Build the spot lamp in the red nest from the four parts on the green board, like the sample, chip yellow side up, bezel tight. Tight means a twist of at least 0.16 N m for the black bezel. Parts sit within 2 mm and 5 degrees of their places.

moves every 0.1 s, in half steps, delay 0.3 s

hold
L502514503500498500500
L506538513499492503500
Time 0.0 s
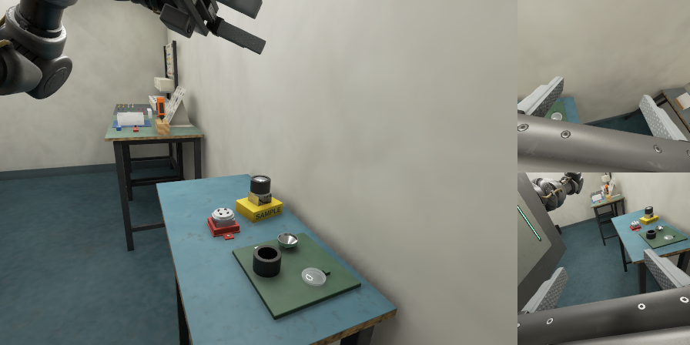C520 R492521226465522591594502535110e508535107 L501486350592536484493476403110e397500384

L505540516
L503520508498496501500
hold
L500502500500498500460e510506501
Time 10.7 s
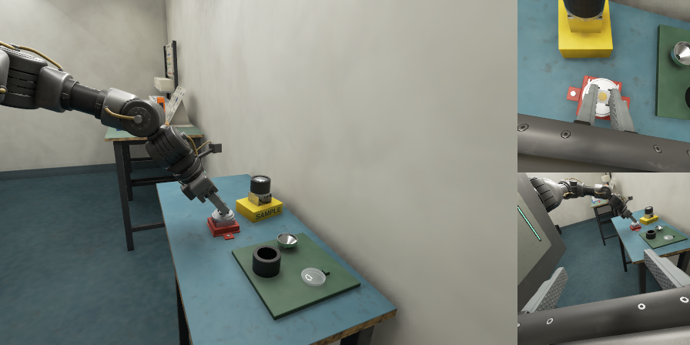C520 R492521226465522591594502535110e508535107 L483584409555580524539500408018e388506382

L500500500500500500509
hold
hold
hold
hold
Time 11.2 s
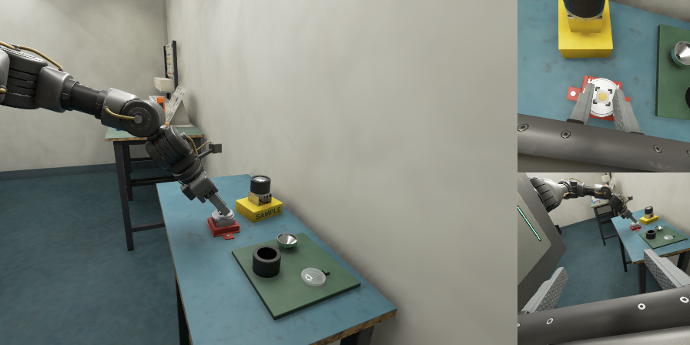C520 R492521226465522591594502535110e508535107 L483584409555580524539500408027e388506382

L507482496501502497500
L517468489502506496537
L547472474502514492500
L580482457503522486500
L594496450503526483500
L596502449502528482500
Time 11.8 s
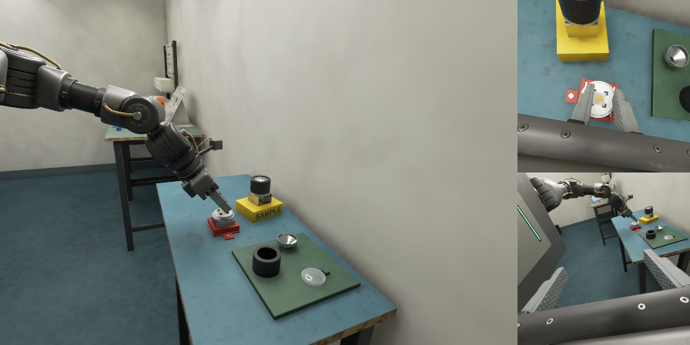C520 R492521226465522591594502535110e508535107 L485581408556579523537500407027e387506382

L593504448502528482500
L589504449503526483500
L584508452503524483500
L575512458502522484500
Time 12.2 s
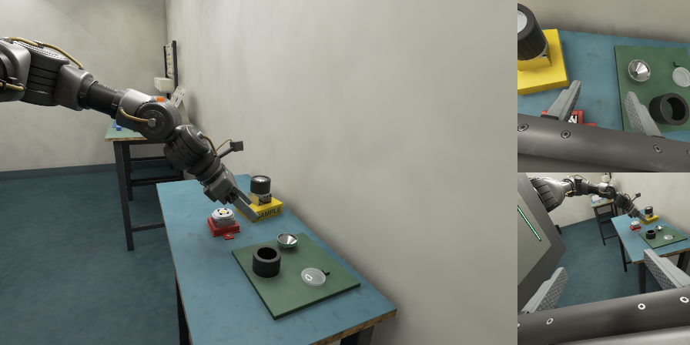C520 R492521226465522591594502535110e508535107 L506579397570571512517499402064e402504384

L549518473501516490500
L521522488
L504514495
hold
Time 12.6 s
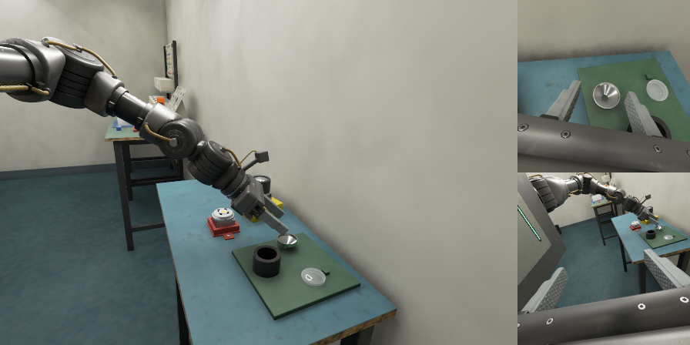C520 R492521226465522591594502535110e508535107 L523581387578563500500500400064e416505385

hold
L498500501
hold
hold
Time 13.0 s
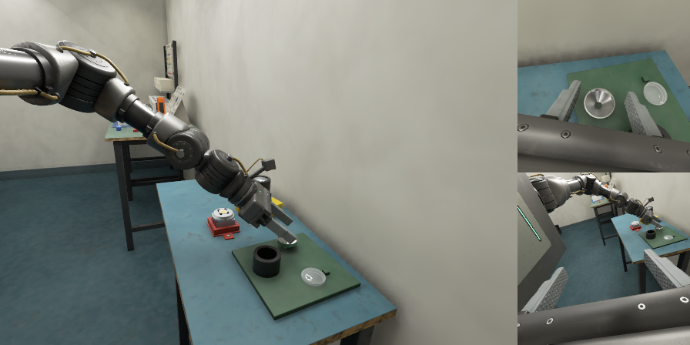C520 R492521226465522591594502535110e508535107 L524584386579562499499500400064e417505385

L498508501
L498518501
L498524501
L501524502
L500520500
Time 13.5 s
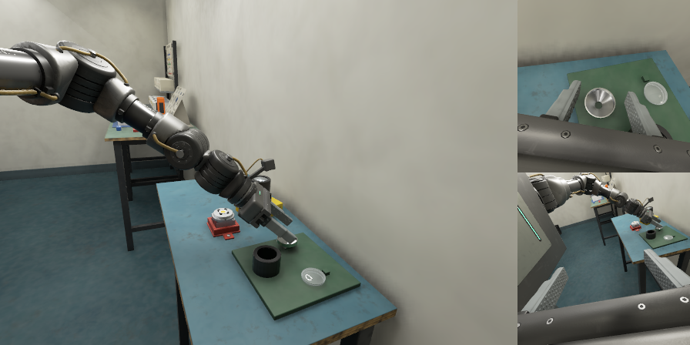C520 R492521226465522591594502535110e508535107 L524585387578562499499500400064e418506385

L500514500
L500508500
L500502500
hold
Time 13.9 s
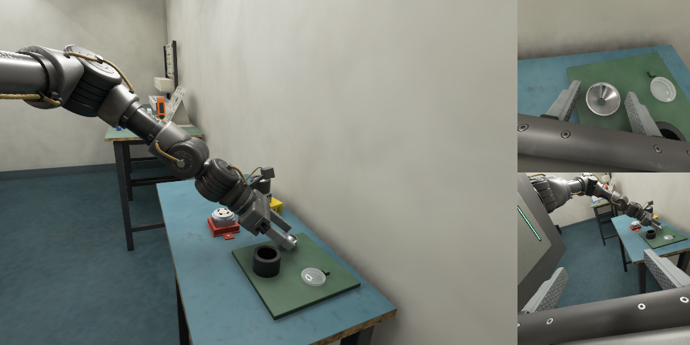C520 R492521226465522591594502535110e508535107 L524590387578562499499500400064e420508384

L500500500502500499480
hold
hold
hold
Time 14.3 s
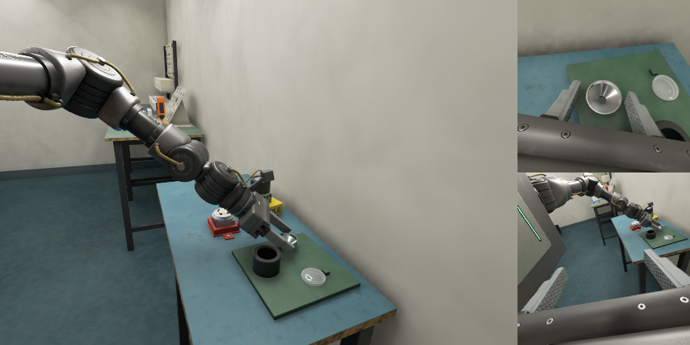C520 R492521226465522591594502535110e508535107 L524590387579562499499500400064e420508384

hold
hold
L492480503500500500495
L481460510
L452452525499502498500
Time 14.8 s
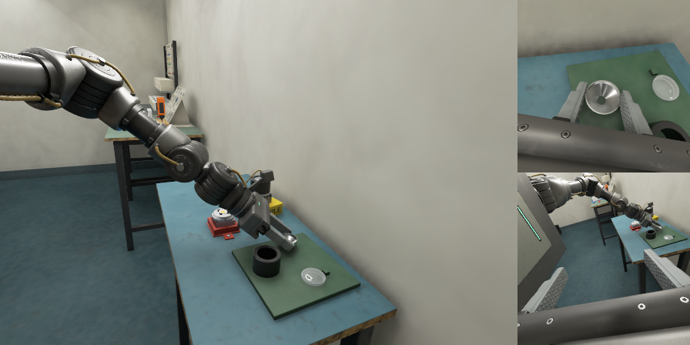C520 R492521226465522591594502535110e508535107 L524590387579562499499501400048e420508384

L425458539499504498500
L411466547500504500500
L410470549500504500500
L409472550
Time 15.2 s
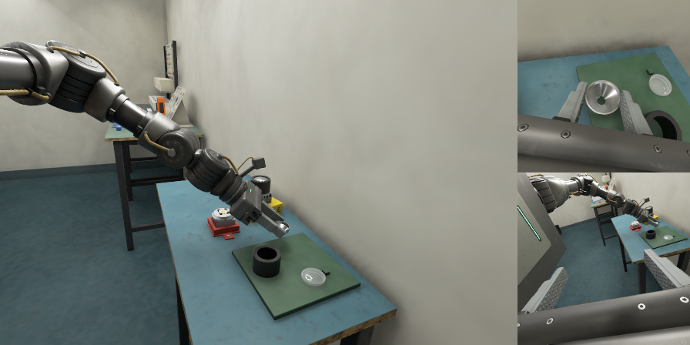C520 R492521226465522591594502535110e508535107 L517583391579561499498500400047e412506385

L410476549500504500500
L413486545
L422496542
L451512527500502500500e472508490
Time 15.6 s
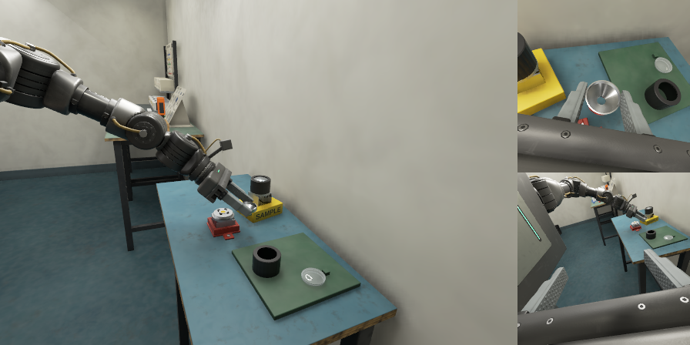C520 R492521226465522591594502535110e508536107 L497577401579561497496500400047e392505383

L483524511
L501520502
hold
hold
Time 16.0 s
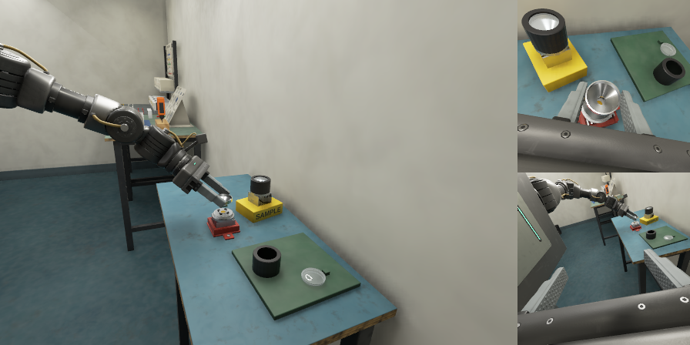C520 R492521226465522591594502535110e508536107 L484577408579561495494500400047e381505380

hold
hold
hold
L500504500
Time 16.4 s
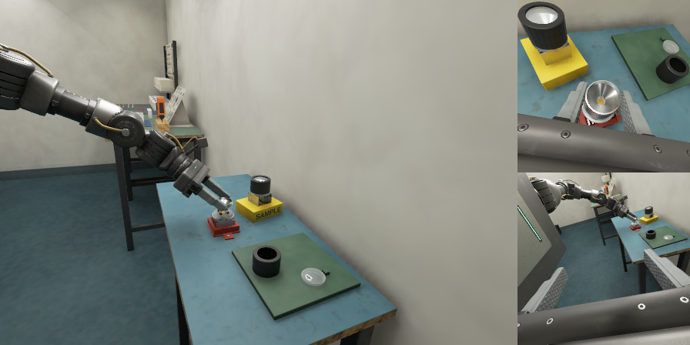C520 R492521226465522591594502535110e508536107 L484579408579561495494501400047e382506380

L500506500499500503500
L500506500
L500506500500500500500
L500508500
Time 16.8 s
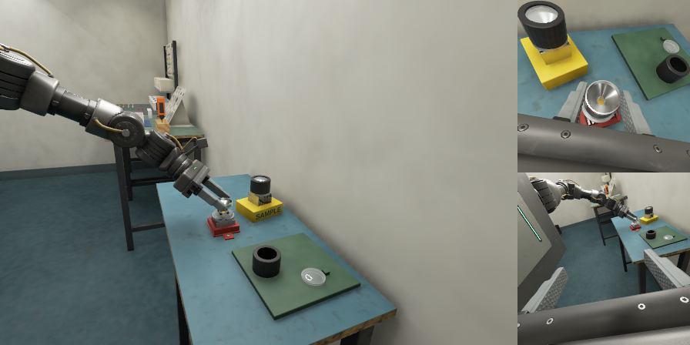C520 R492521226465522591594502535110e508536107 L484579408579561495494500400047e382506380

L499506498
hold
L499502498500500500513
hold
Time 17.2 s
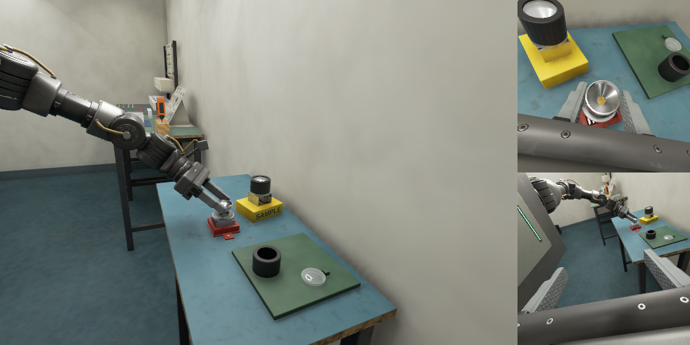C520 R492521226465522591594502535110e508536107 L484581408579562495494500400047e383506380

L500502500
hold
hold
hold
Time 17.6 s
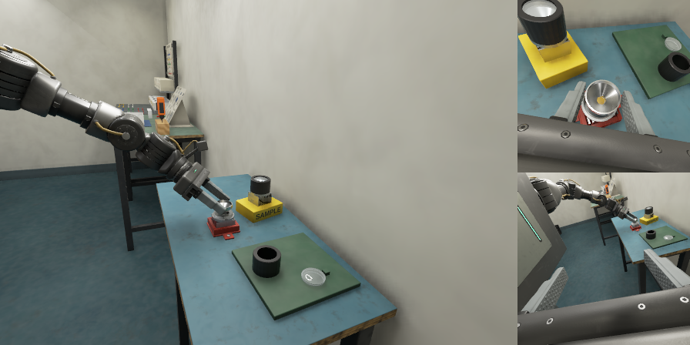C520 R492521226465522591594502535110e508536107 L484581408579562495494500400060e383506380

hold
L500476500
L503450498500498500503
L518436483500492500500
L536436464502484499500
L556462447501476497500
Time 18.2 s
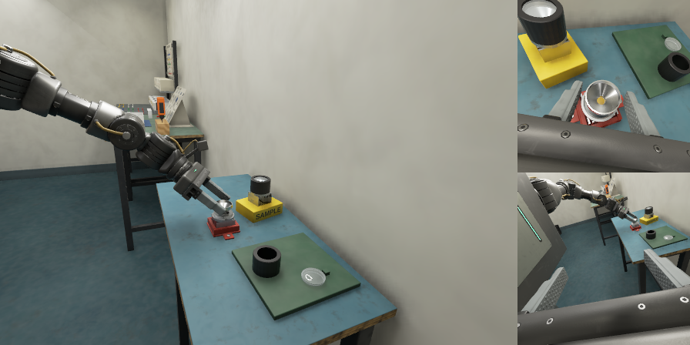C520 R492521226465522591594502535110e508536107 L484580408579562495493500400060e382506380

L571492437501470497500
L575512432501466497500
L576520431501466497500
L572522431502466496500
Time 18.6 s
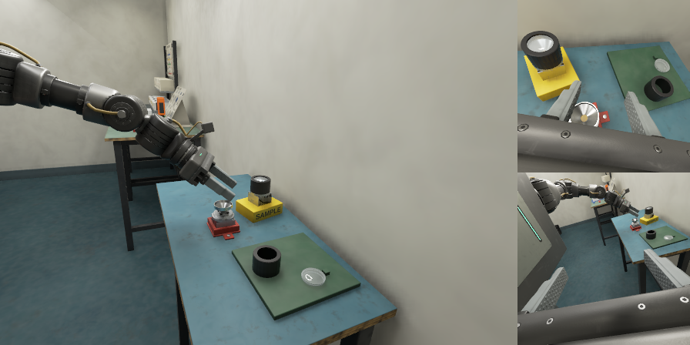C520 R492521226465522591594502535110e509536107 L491568402579561505505501400063e380505379

L572522431502466496500
L570524432501466497500e638500510
L571526434501468497500e656494498
L568526436502468496500
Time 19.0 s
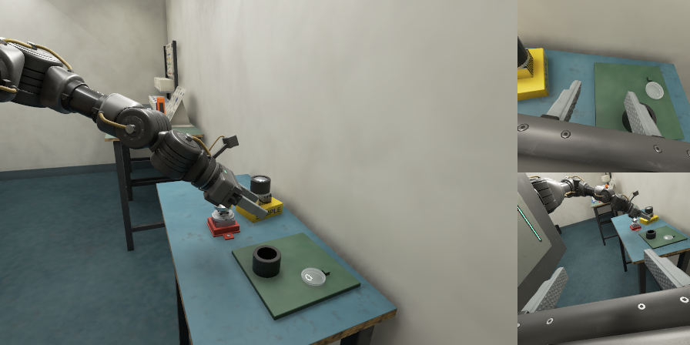C520 R492521226465522591594502535110e509536107 L509572385576559527532501405063e403505384

L565528436502468496500
L561530441501470497500
L557532448502472499500
L536534467502482499500
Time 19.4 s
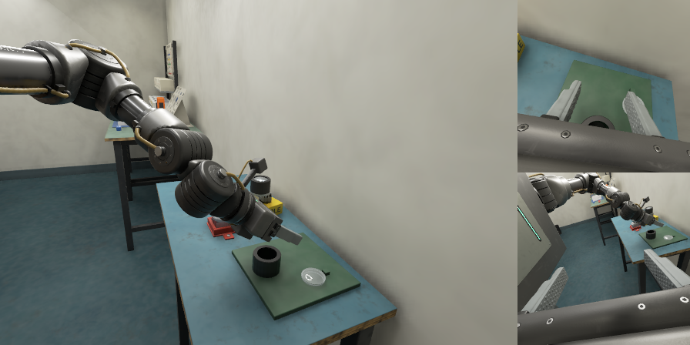C520 R492521226465522591594502535110e508536107 L522577372570557543551501414063e428505383

L515534486500490500500
L498524501
hold
hold
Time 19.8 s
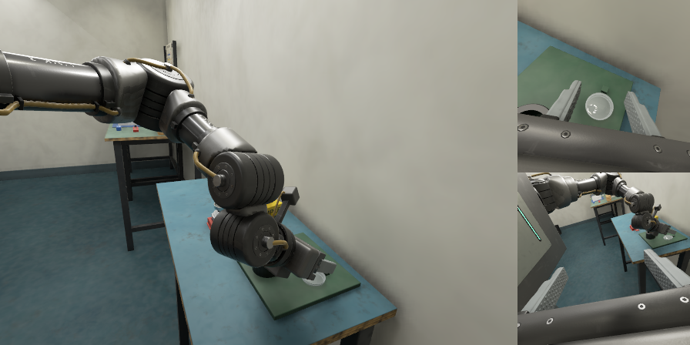C520 R492522226465522591594502535110e508535107 L534584361563555555566500425063e459511372

hold
L500510500
L498518501
L498520501
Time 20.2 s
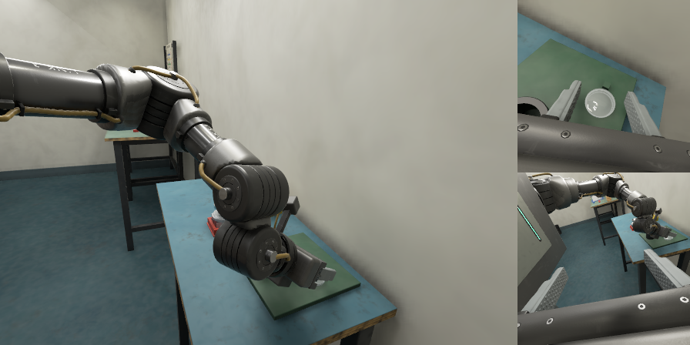C520 R492521226465522591594502535110e508536107 L534587361562555556567500426063e461514371

L500516500
L500510500502502499500
hold
L500500500500500500500
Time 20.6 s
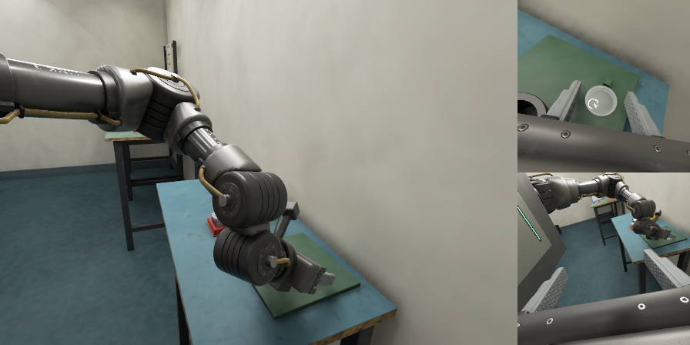C520 R492521226465522591594502535110e508536107 L534590361562555556567500426063e461515370

L499500498
hold
L500500500500500500481
hold
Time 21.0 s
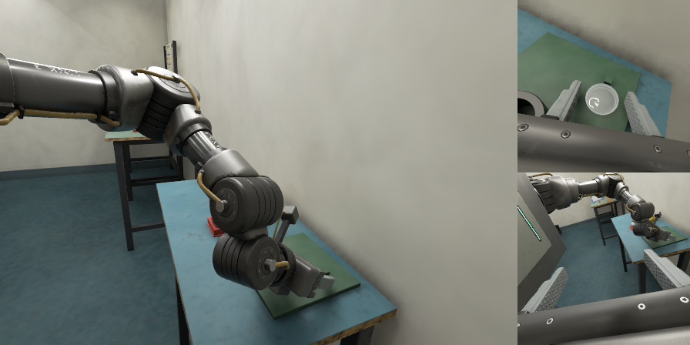C520 R492521226465522591594502535110e508536107 L534591361562555556567500426063e461514370

hold
hold
hold
hold
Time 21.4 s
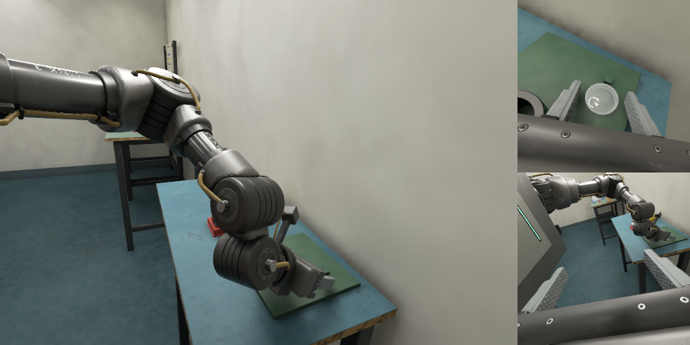C520 R492521226465522591594502535110e508536107 L534591361562555556567500426058e461514370

L500498500500500500497
L500498500500500500497
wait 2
L499478498
L497454502
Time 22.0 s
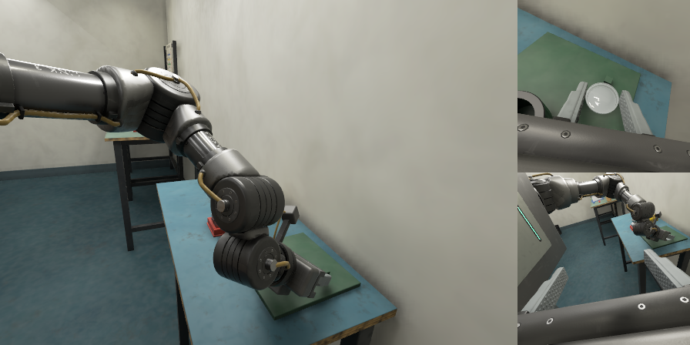C520 R492521226465522591594502535110e508536107 L534591361562555556567500426047e461514370

L485432514e482474517
L469424530
L450438547
L434460563
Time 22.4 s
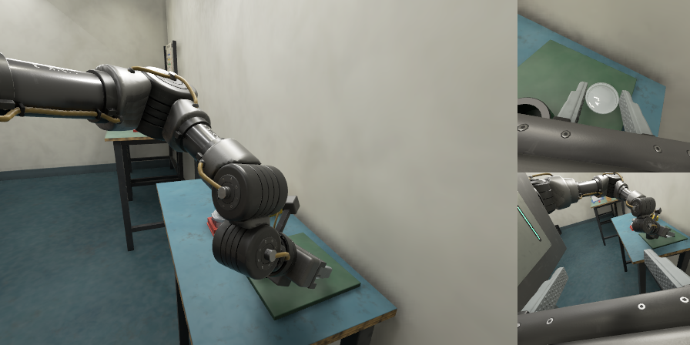C520 R492521226465522591594502535110e508536107 L534585361562555556567500425047e460514371

L426476573
L424484574
L423488572
L425488571
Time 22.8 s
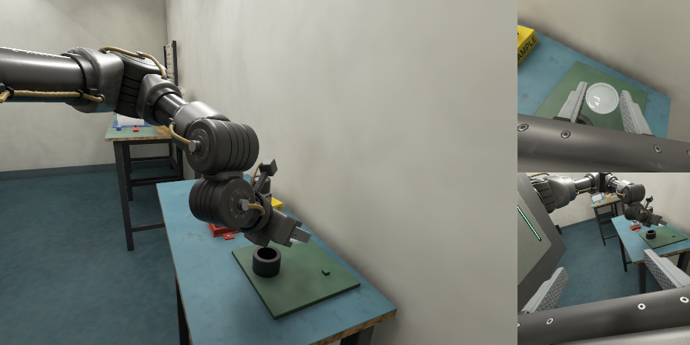C520 R492521226465522591594502535110e508536107 L522573372562555556567500426047e445507379

L425490571
L425492571500502500500
L423494572
L426496570
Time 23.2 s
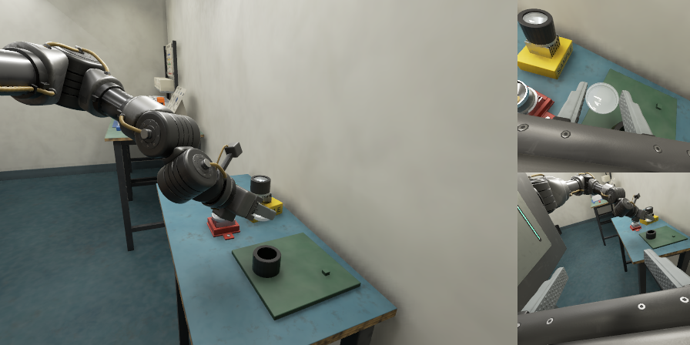C520 R492521226465522591594502535110e508535107 L504571390562555556567500426047e407505385

L429502566e414494478
L439510557e432502480
L465520535e467504490
L487528513502500499500
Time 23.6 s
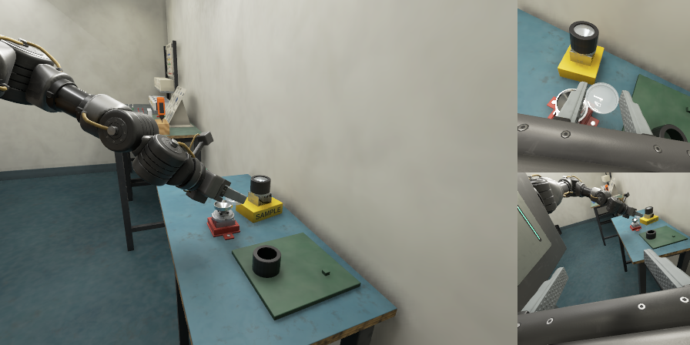C520 R492521226465522591594502535110e508535107 L489570403562556556567500425047e390503382

L501520502
L500508500500500500500
hold
hold
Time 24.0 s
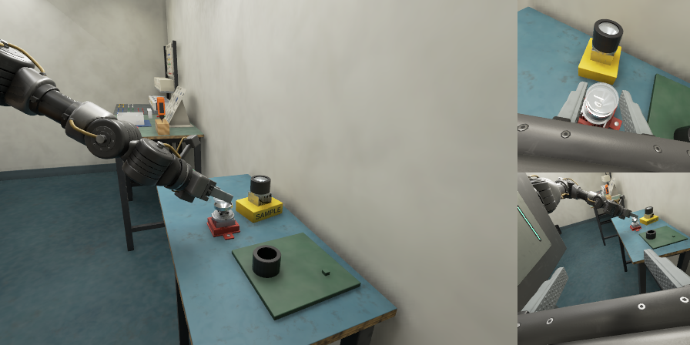C520 R492521226465522591594502535110e508535107 L483575409562555556566500425047e382504380

hold
hold
L502500499
L502502499
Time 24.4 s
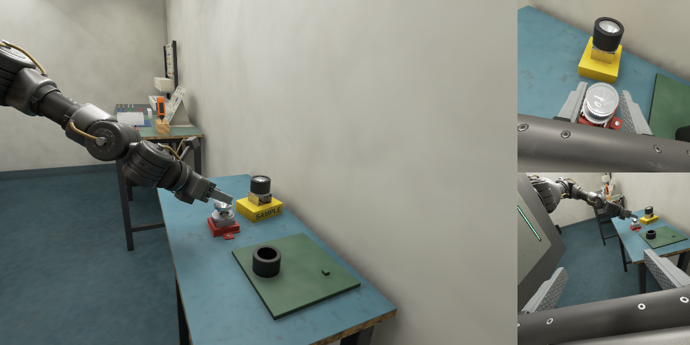C520 R492521226465522591594502535110e508535107 L482575409562555556566500425047e382504380

L502506499
L500508500
L500506500
L502506499
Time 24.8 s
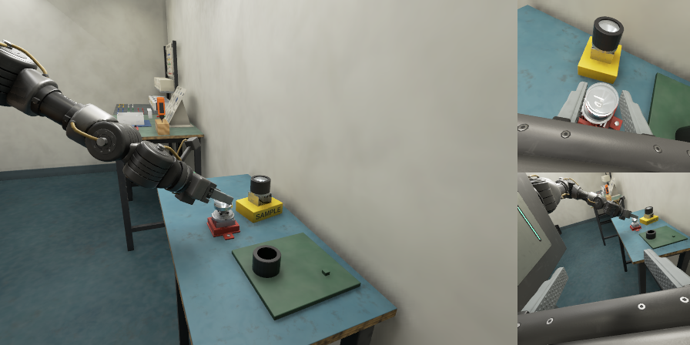C520 R492521226465522591594502535110e508535107 L483575409562555556566500425047e383504380

L502506499
L500506500
hold
hold
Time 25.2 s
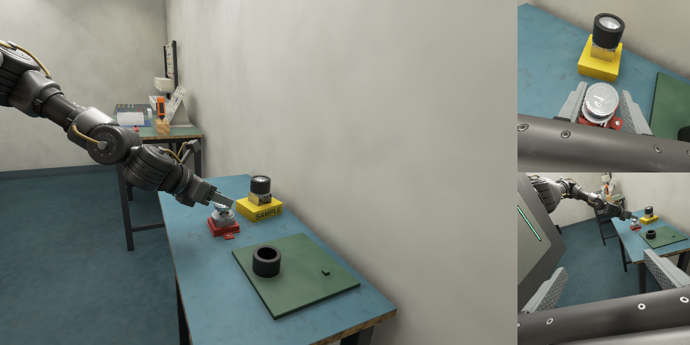C520 R492521226465522591594502535110e508535107 L483577409562555556566500425047e384504381

L499500498500500500511
hold
hold
hold
hold
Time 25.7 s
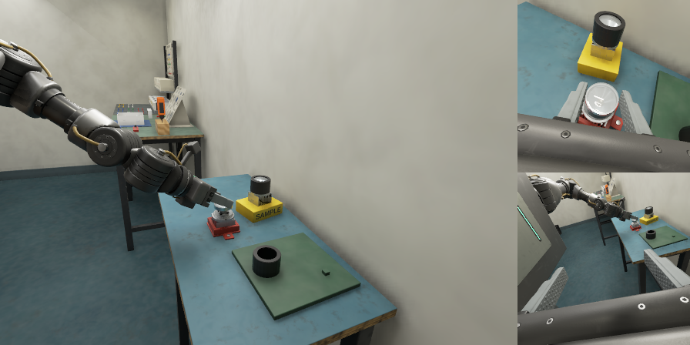C520 R492521226465522591594502535110e508535107 L483577409562555556566500425053e384504381

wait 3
L500476500
L503456498498500501522
L511456483489494505500
L521468470481486510500
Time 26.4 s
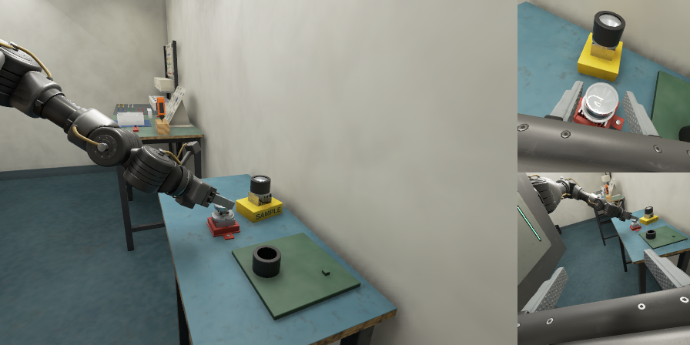C520 R492521226465522591594502535110e508535107 L483577409562555555566500425058e384504381

L527484461475482514500
L529500460474480515500
L529508457472480516500
L527510458473480518500
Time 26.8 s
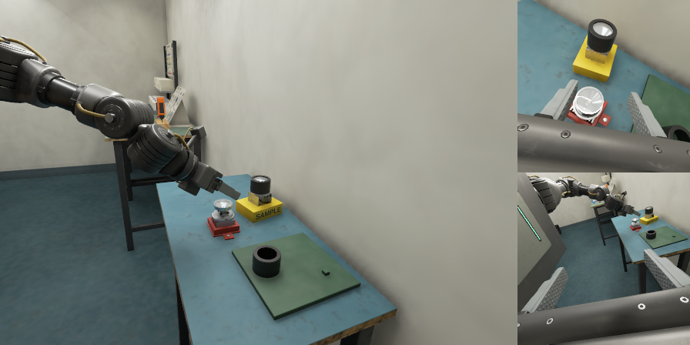C520 R492521226465522591594502535110e508535107 L486569405556563553571496430079e384503381

L527510458473478518500
L528512455472478516500
L530514454472480516500
L527516454472480516500e588484492
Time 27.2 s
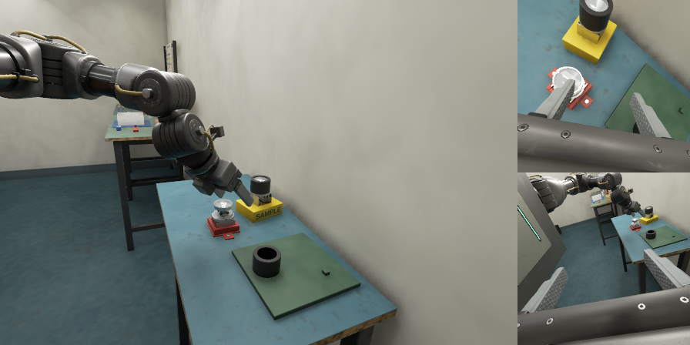C520 R492521226465522591594502535110e508535107 L492571395539580545582492444080e409502385

L527516454474480515500e579478489
L528512455474480515500e577476486
L527514454474480515500e574476482
L527514454474480515500e571480480
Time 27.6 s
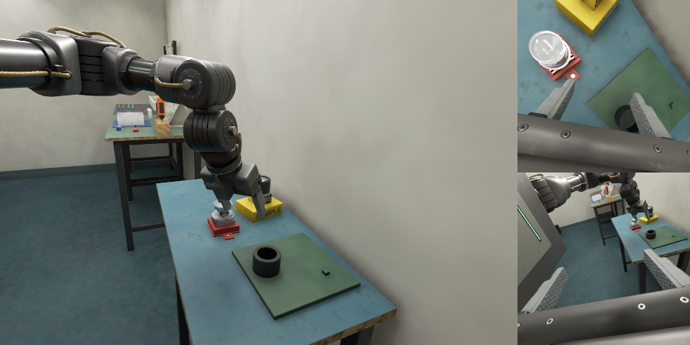C520 R492521226465522591594502535110e508536107 L498573386526590534590491457080e423500384

L529514452472480516500e563480480
L529514452474482515500e560480478
L526516456475482514500e557486477
L522516461477484513500e546488479
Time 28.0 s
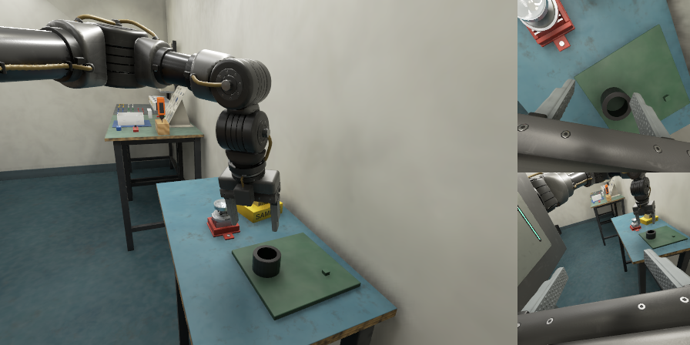C520 R492521226465522591594502535110e508536107 L504576376512598519596494472080e439495381

L516520473484490508500e533496485
L507522488492496503500e516500492
L502514496e506504498
Le500502500
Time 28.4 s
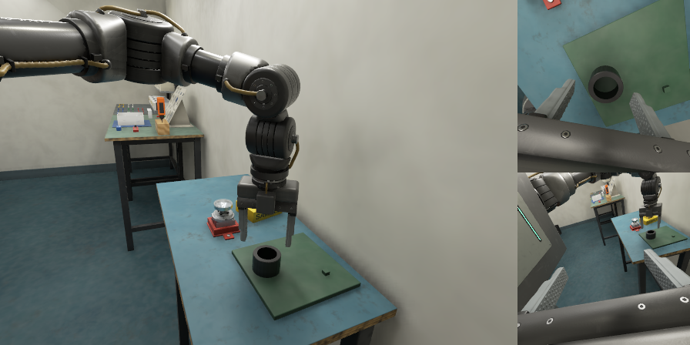C520 R492522226465522591594502535110e508536107 L509580368501600502599500485080e451492376

hold
hold
L500510500
L497524502
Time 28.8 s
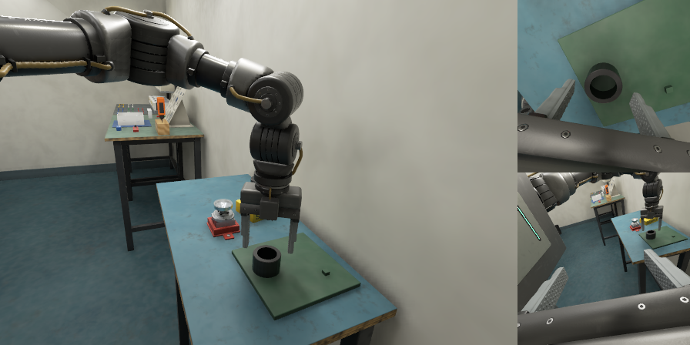C520 R492522226465522591594502535110e508535107 L510583367500600500599500486080e453492375

L497530502
L500530500
L500526500
L500520500
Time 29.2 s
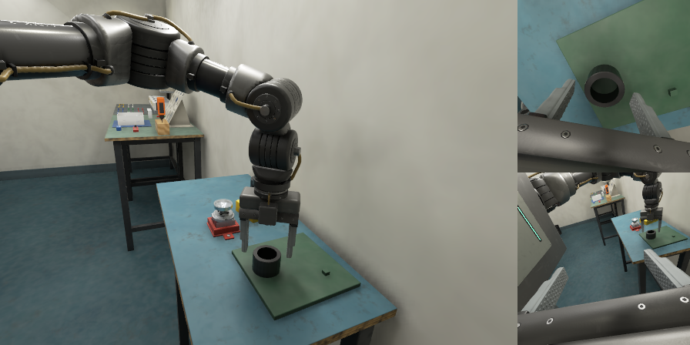C520 R492521226465522591594502535110e508536107 L509586367500600500599500486080e454493375

L500512500
hold
hold
L500500500500498500473
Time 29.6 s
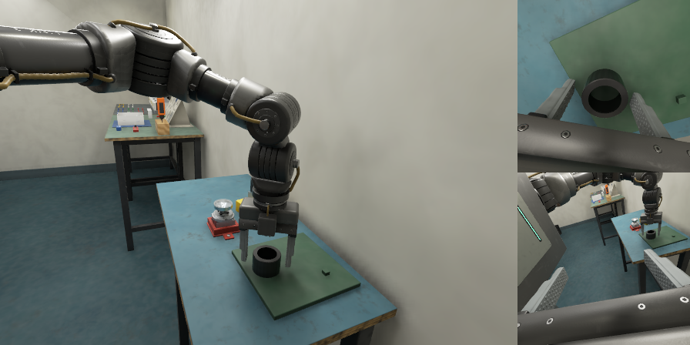C520 R492521226465522591594502535110e508536107 L509591367500600500599500486080e454496375

hold
hold
hold
hold
hold
